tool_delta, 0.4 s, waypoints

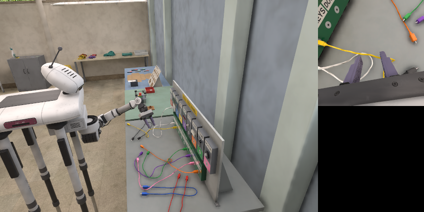R -94 776 1325, 43 73 -53, -78 1 -62, 41. Base. Camera 879, -2 42 91, 100 4 0

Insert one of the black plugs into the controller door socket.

R483536485458499544500
